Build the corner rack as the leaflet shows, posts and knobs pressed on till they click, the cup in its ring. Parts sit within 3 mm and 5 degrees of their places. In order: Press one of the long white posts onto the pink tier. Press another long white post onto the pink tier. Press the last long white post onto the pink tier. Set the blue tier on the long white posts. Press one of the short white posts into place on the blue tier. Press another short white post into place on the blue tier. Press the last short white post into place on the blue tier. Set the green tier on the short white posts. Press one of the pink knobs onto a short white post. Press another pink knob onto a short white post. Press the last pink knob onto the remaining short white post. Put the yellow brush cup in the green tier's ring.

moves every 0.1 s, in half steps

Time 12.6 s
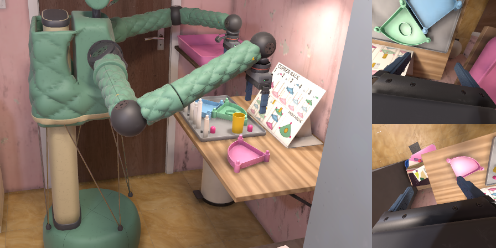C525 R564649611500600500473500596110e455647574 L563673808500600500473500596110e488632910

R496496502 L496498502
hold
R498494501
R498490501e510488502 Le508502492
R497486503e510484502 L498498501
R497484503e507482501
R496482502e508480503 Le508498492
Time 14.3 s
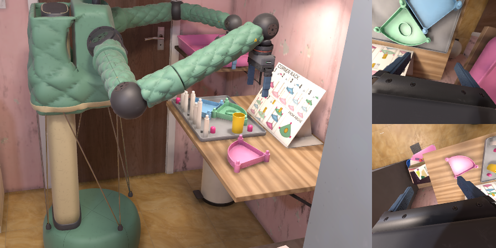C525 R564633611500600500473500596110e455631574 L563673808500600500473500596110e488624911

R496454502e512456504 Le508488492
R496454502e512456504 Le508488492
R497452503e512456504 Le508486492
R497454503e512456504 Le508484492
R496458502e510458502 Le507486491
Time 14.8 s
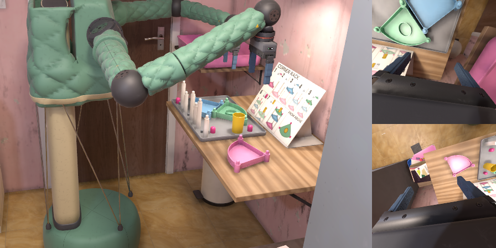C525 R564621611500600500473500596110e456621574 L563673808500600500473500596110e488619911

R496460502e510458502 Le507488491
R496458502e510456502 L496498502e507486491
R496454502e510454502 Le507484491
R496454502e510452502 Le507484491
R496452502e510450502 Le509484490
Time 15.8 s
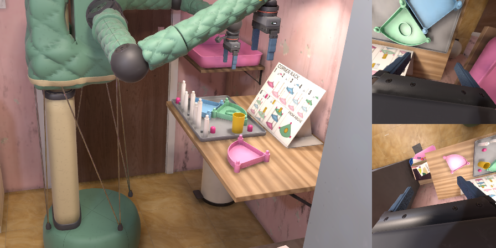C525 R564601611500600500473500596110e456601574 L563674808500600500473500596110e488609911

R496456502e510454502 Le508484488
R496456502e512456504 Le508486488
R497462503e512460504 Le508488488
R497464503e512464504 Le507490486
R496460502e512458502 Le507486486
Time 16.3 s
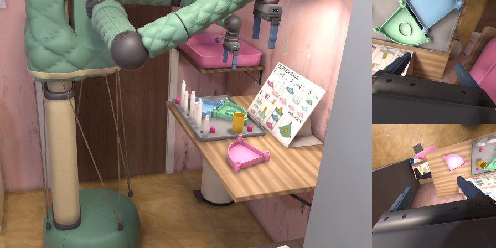C525 R564592611500600500473500596110e456592574 L563674808500600500473500596110e488604910

R496454502e510450502 Le507482486
R496454502e510446502 Le507480486
R496454502e510450502 L496496502e507482486
R496456502e510452502 Le507484486
R497458503e510454502 Le507484486
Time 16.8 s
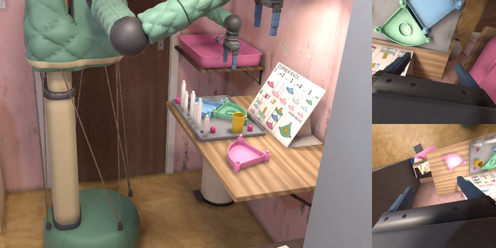C525 R564581611500600500473500596110e455581574 L562673808500600500473500596110e488598909

R497460503e510456502 Le507486486
R496462502e512458502 Le507488486
R496464502e512462502 Le507488486
R496468502e512464504 Le507488486
R495470504e510464502 Le506488484
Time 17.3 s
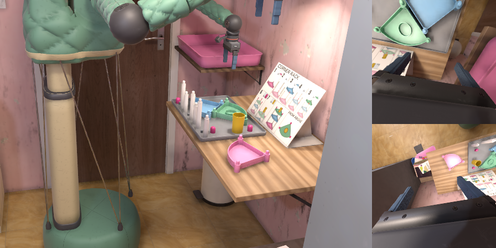C525 R564573611500600500473500596110e455572574 L563673808500600500473500596110e488594908

R494472502e510468502 Le506492484
R496474502e512472504 Le507494486
R496480502e512478504 Le508498488
R497480503e512478504 Le508496488
R497482503e512480504 L498494501
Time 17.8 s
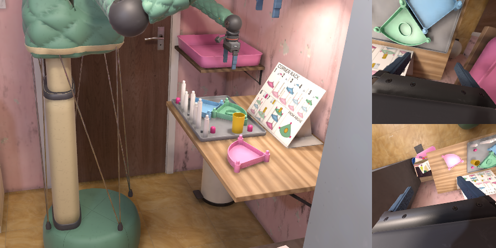C525 R564568611500600500473500596110e455566574 L563674808500600500473500596110e488591907

R496486502e512482504
L496496502
hold
hold
R497494503
hold
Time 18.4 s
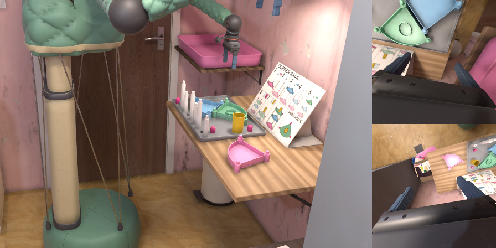C525 R564566611500600500473500596110e455565574 L563673808500600500473500596110e488590907

hold
hold
B499496497
B498490493
B497482488
B496475483
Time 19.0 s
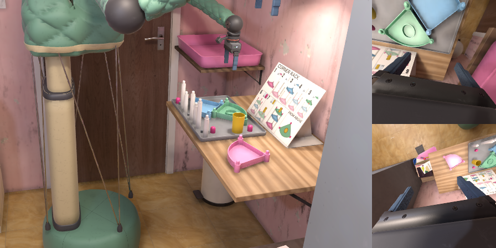C525 R561566605500600500474500597110e451565569 L564673802500600500474500597110e491590901

B494468478
B493464475
B492459471
B492456470
B491455469
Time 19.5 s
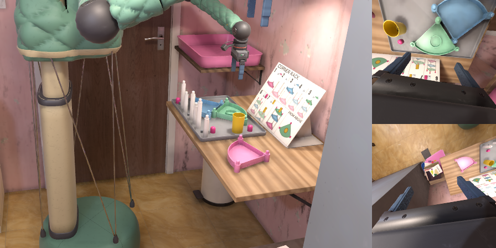C525 R548567568500600500483500599110e435565545 L568673765500600500483500599110e505590872

B491454468
B492457470
B493460472
B493464474
B494469478
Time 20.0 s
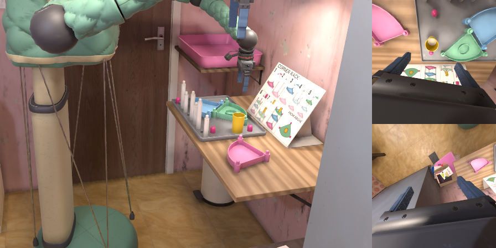C525 R529567531500600500494500600110e415565519 L569673725500600500494500600110e517590838

B495475483
B497482488
B498490493
hold
hold
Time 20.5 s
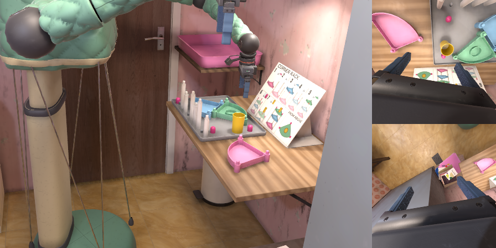C525 R521566518500600500498500600110e406565510 L569673710500600500497500600110e520590825

hold
hold
hold
hold
hold
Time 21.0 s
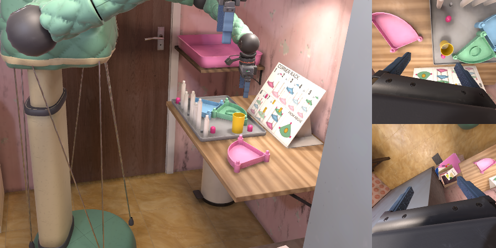C525 R521566518500600500498500600110e406565510 L569673710500600500497500600110e521590824

hold
hold
R498494505 L479478513500500500460
R497496503 L459460521500500500460
L433462532500500500460
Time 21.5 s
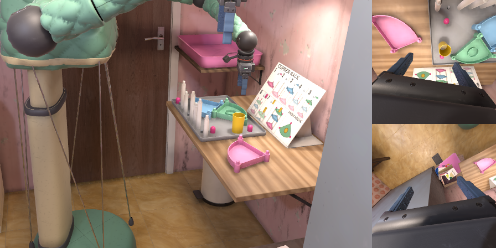C525 R521566518500600500497500600110e406565510 L565670712500600500497500600089e519589828

L413482540500500500460
L405506544500498500474
L404524546
L410538544
L414544542
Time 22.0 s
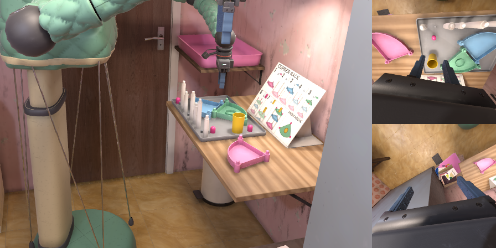C525 R521566518500600500497500600110e406565510 L542672722500600500497500600044e511590842

L422546537
L431546533
L440544527
L453536522
L466528516
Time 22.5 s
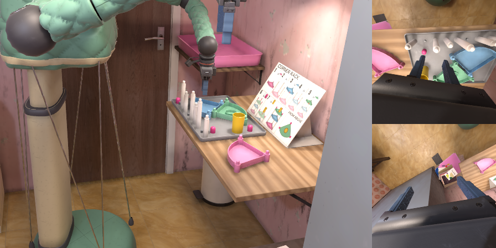C525 R521566518500600500497500600110e406565510 L526684729500600500497500600044e503597849

L479522511
L490512506e501506497
L495504504e505500496
Le508496492
hold
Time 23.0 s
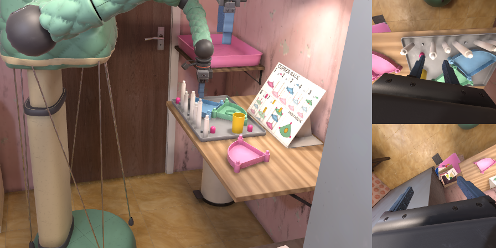C525 R521567518500600500497500600110e406565510 L523687731500600500496500600044e502598850

hold
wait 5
L497496503
hold
hold
hold
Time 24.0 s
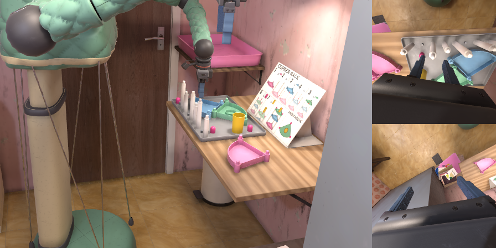C525 R521566518500600500497500600110e406565510 L523687731500600500497500600044e502598851

L496524500497500499500
L494550496
L493562499
L496556500
L498544501
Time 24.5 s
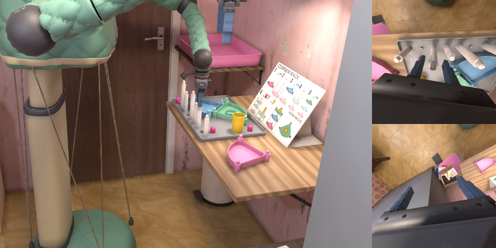C525 R521567518500600500497500600110e406565510 L523699730500600499496501600044e501604849

L498526501
L498512501
hold
hold
L497496503500498500460
L499496503500498500460
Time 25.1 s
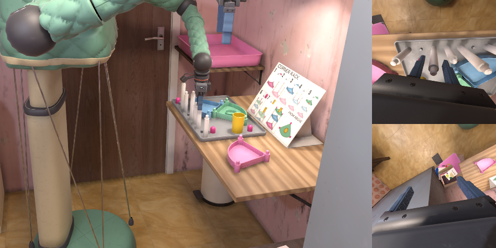C525 R521566518500600500497500600110e406565510 L523702730500600499496501600044e501606848

L499498503500500500460
L499498503500500500460
L496498502500500500479
hold
hold
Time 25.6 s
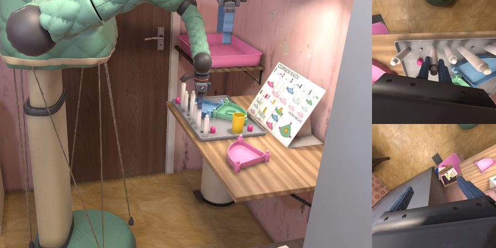C525 R521567518500600500497500600110e406565510 L523702730500600500496500600020e501606848

L499498503
hold
hold
L499476503
L502454499
L521442487
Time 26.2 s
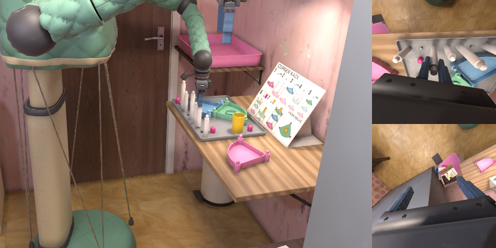C525 R521566518500600500497500600110e406565510 L523698730500600499496501600020e501604849

L540444471
L557450448
L562456431
L558464415e561488412
L551470409
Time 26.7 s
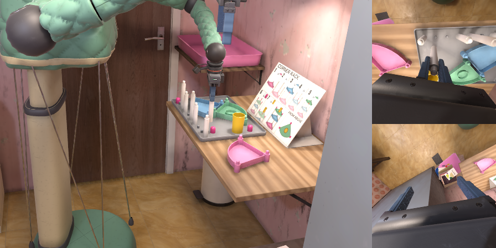C525 R521567518500600500497500600110e406565510 L537686716500600500496500600020e512600836

L546474403
L541478405
L535484401
L530488399
L527490393
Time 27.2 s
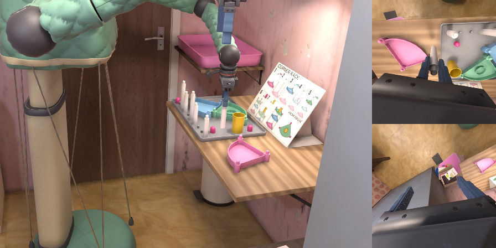C525 R521566518500600500497500600110e406565510 L548682690500600500496500600020e524600812

L526494396
L523496393499502498500
L520498392
L516500394499500498500
L516504394
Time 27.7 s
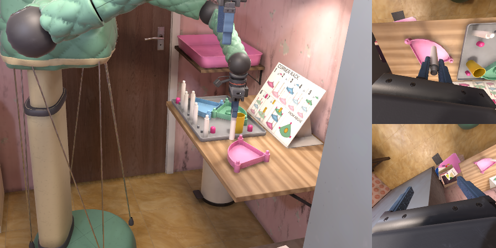C525 R521567518500600500497500600110e406565510 L555682662500600500497500600020e530602784

L513506401
L509506407
L506506420
L504506436
L502506452
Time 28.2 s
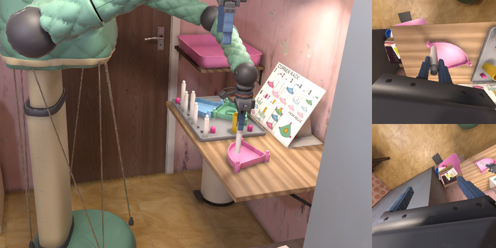C525 R521567518500600500497500600110e406565510 L558685639500600500496500600020e530604761

L499506470
L499504487
hold
hold
hold
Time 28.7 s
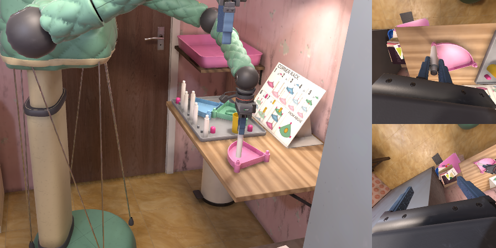C525 R521566518500600500497500600110e406565510 L558686635500600500496500600020e530605757

hold
hold
hold
L499506503
L499518503
L497524503
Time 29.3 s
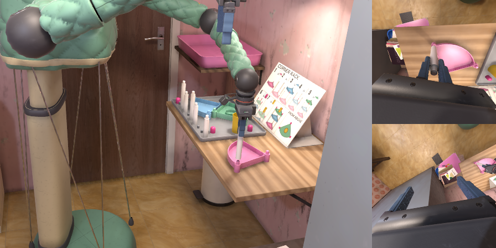C525 R521567518500600500497500600110e406565510 L558689635500600500496500600020e530606756

L499520503
L499518503
L498518501
L496520502
L497518503
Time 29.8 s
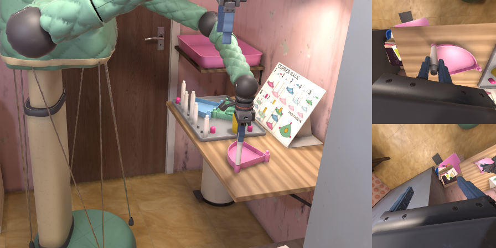C525 R521566518500600500497500600110e406565510 L558694634500600500496500600020e528608755

L497518503
L497522503
L497524503
hold
hold
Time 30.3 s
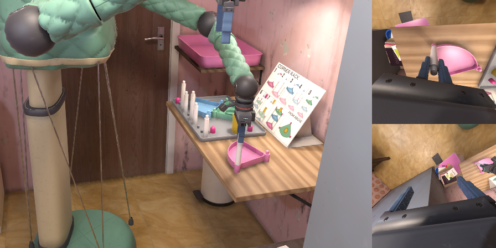C525 R520566518500600500497500600110e407565510 L558694634500600500496500600020e528609754

hold
hold
hold
L497510503
L497498503500500500523
L497496503
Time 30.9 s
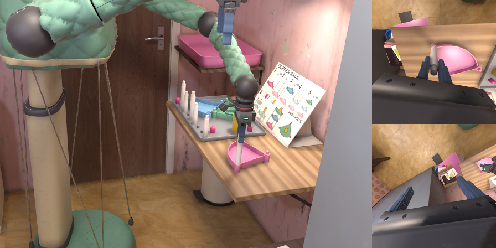C525 R521567518500600500497500600110e407565510 L558694634500600500496500600020e528609754

hold
hold
L493488505
L495462504
L498434505
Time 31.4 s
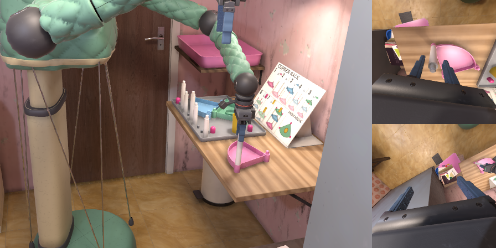C525 R521566518500600500497500600110e406565510 L558690635500600500496500600043e529607756

L496418517
L489420537e510472530
L478434568e509480559
L469454593e505486585
L466474605e500492589
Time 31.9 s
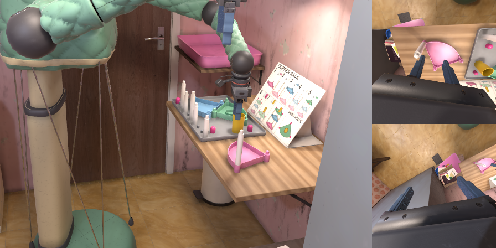C525 R521566518500600500497500600110e406565510 L553674649501600500496500600043e532599771

L465484608e494496591
L463494609
L461498609
L463502609
L462506607
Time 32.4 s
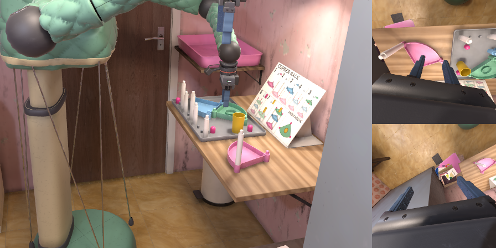C525 R521566518500600500497500600110e406565510 L544674677501600500496501600043e528597799

L462508607
L459508610
L459510610
L461512609
L462512607
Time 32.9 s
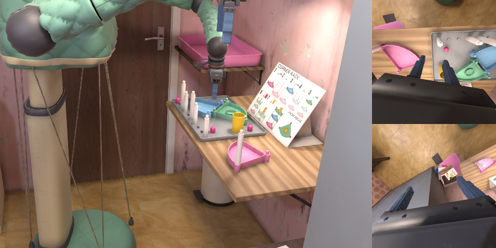C525 R521566518500600500497500600110e406565510 L534677704500600500496500600043e519597825

L459512606
L460514603
L458516608
L458518608
L459518606
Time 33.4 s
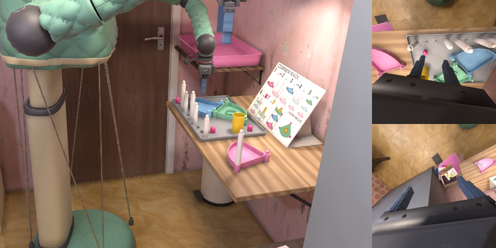C525 R521566518500600500497500600110e406565510 L524681730500600500496500600043e504596849

L462518602
L464516595
L468516580e451486553
L475514565e460488540
L481512547
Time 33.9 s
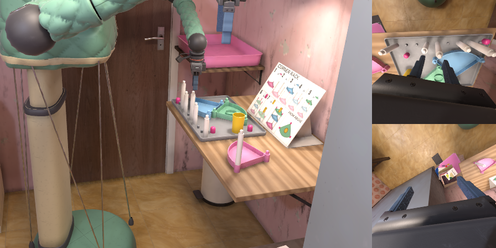C525 R521566518500600500498500600110e406565510 L516685751500600500496500600043e487593867

L487510531
L492506518
hold
hold
hold
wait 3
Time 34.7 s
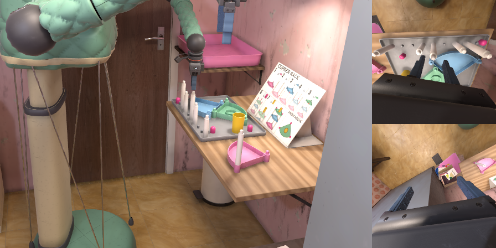C525 R521566518500600500497500600110e406565510 L515687754500600500496500600043e484593870

L498524501
L498550501
L498564501
L499558503
L499544503
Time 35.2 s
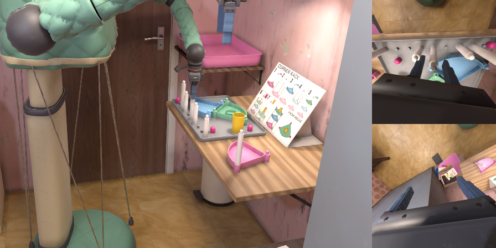C525 R521567518500600500497500600110e406565510 L515699754500600500496500600043e484599868

L498526501
L498512501
L496502502500500500500
hold
L498496501500500500460
L499498503500500500460
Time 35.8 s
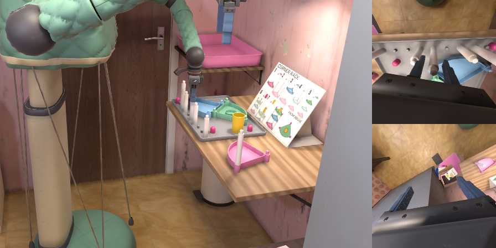C525 R521566518500600500497500600110e406565510 L515702754500600500496500600043e484601867

L499498503500500500460
L499498503500500500460
L498498501500500500479
hold
hold
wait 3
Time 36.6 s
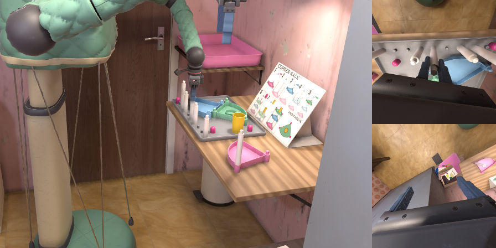C525 R521566518500600500497500600110e406565510 L515702754500600500496500600021e484601867

L499474503
L504452498
L527442487
L551448470e547476467
L573450452
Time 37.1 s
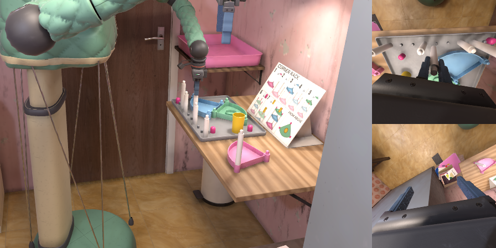C525 R521566518500600500498500600110e406565510 L521692751500600500496500600021e488596865

L583454440
L586458430
L580464428
L578470422
L575476419
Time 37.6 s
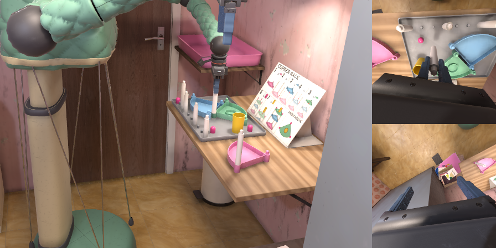C525 R521567518500600500497500600110e406565510 L543683733499600500496499600021e505594849

L573478416
L574482411
L569486411
L567490412e554500395
L568494407e551504388
